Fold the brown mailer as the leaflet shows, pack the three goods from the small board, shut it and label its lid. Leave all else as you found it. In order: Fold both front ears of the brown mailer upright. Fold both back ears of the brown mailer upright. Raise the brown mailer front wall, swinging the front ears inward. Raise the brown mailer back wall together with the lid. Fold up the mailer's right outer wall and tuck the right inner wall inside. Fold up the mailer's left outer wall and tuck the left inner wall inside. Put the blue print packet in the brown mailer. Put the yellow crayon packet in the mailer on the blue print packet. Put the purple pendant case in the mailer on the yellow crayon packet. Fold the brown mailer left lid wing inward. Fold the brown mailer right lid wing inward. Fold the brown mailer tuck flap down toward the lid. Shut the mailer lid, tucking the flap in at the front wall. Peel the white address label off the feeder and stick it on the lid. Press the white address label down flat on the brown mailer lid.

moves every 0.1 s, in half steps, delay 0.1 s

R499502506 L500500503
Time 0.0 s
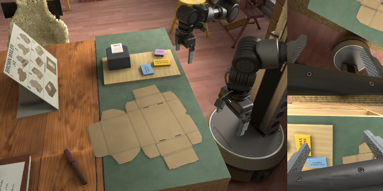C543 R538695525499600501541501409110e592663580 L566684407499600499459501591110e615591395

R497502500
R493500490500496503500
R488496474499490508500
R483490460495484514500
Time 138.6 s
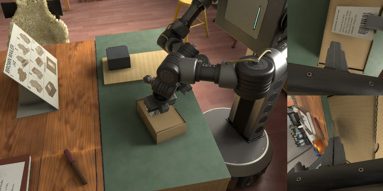C543 R507700454423554466549584523000e518685539 L502700436486594531591500541000e565628398

R510538503 L484528566
R508534501 L488536541
R506524498 L493538518
L494536505
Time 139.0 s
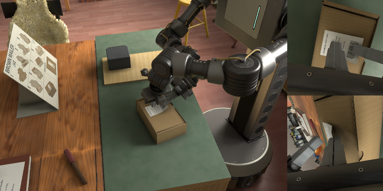C543 R509709456423554466550584522000e516685540 L499705452486594531591500542000e559632404

L496532498
R498502497500500500514 L497526500
R495498496 L496516498
R492492496
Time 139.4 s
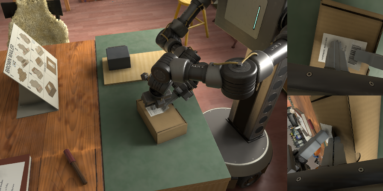C543 R509709456423554466550584522005e516685539 L499710452486594531591500541000e559636405

hold
hold
hold
R496504495
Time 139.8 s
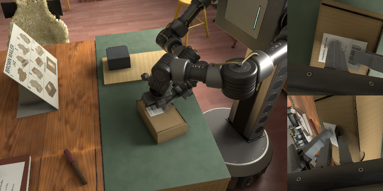C543 R509708455423554466550584522014e516685540 L499710452486594531591500541000e559636405

hold
hold
hold
R508500501
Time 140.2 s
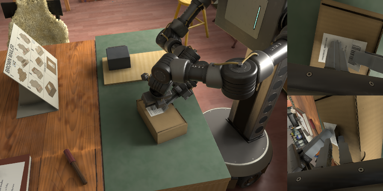C543 R509708455423554466550584522014e516685539 L499710452486594532591500541000e559636405

R520494507500500500506
R526490515500496500500
R525488521500492500506
R516482538500482500500
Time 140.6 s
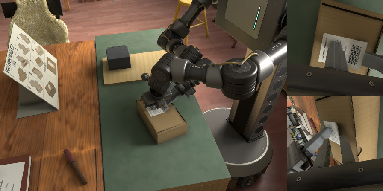C543 R513705457424554465549584523020e519688541 L499710452486594532591500541000e559636405

R506478555500472500520 L494510499
R483470575500468500500 L498502501
R464466583500468500527 L505494504
R462470577500472500500 L513492508
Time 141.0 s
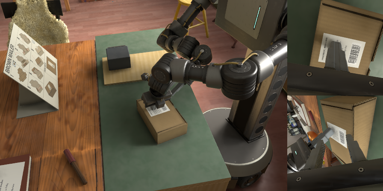C543 R514699469431554452545584531044e518694557 L499710453486594531591500541000e559636405

R470474564500476500500 L520498510
R475478553500480500505 L519508509
R476480542500484500500 L510516503
R474482536500488500500 L500522500
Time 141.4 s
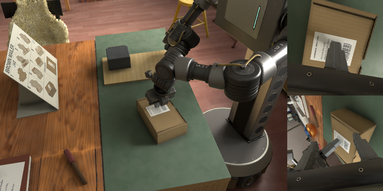C543 R508693484442555440538584539070e530707578 L503709455486594531591500541000e561636402

R479488525e544520510 L496518498
Re493498515 L496510498
L493502498
R487502499500500500500 L493490498499502498540
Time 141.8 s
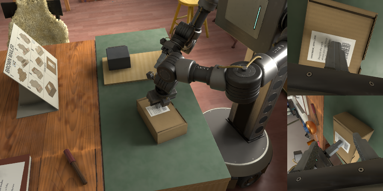C543 R506690489445555437536584541070e544714579 L504711455485594532591500541000e562637402

L493488498500502500540
L497496500500500500540
L497504500502500499538
hold
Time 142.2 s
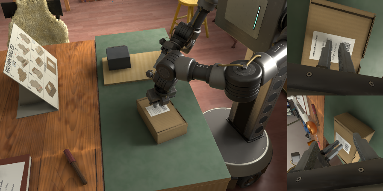C543 R505690489444554437536584541070e543713580 L503709455486594531591500541022e562636402

L494504499
L494504499499500498500
hold
hold
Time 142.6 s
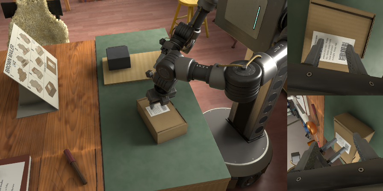C543 R505690489444554437536584541070e543713580 L503709454486594532591500541045e561636402

L496516498
L494526499
L494524499
hold
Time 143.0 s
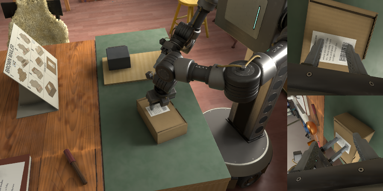C543 R505690489444554437536584541070e543713580 L503710454486594531591500541045e561637403

hold
hold
hold
hold
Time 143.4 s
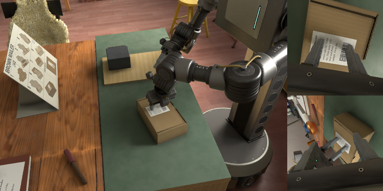C543 R506690489444554437536584541070e543713580 L503711454485594531591501541045e561637403

R488502501
R487502502
hold
hold
L498490497500500497525e514476482
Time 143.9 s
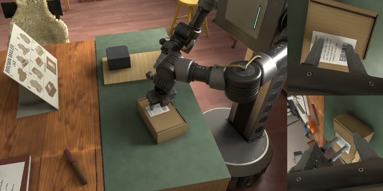C543 R505690489444554437536584541070e544714580 L503711454485594531591501541045e561637402

L503464488e518462474
L519454461502500499500e539456452
L540462433
L560468409
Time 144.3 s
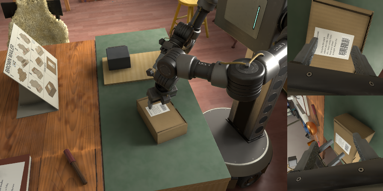C543 R505690489444554437536584541070e544713580 L504705453486594531591500541068e564632399

L565468395e599450415
L565472395e602448423
Re493494510 L562472405
L549478422
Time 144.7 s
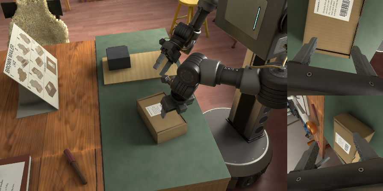C543 R505690489444554437536584541070e544714580 L519697430486594531591500541070e581625384

L536488441
L517492465
hold
hold
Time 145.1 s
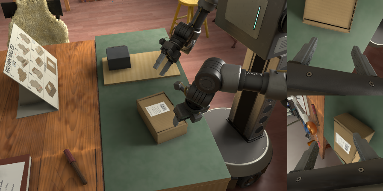C543 R505690489444554437536584541070e544714580 L528693417486594532591500541070e592622378

hold
hold
R493500500
hold
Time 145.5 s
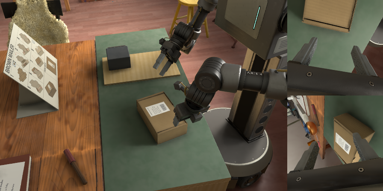C543 R505690489444554437536584541070e544714580 L528693418486594531591500541070e592622378

hold
hold
hold
hold
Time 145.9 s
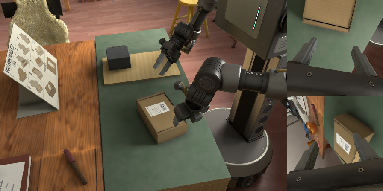C543 R505690489444554437536584541070e544714579 L528693418486594531591500541070e592622378

hold
hold
hold
hold
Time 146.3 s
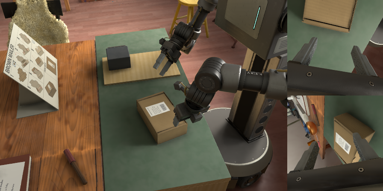C543 R505690489444554437536584541070e544714579 L528693418486594531591500541070e592622378

done
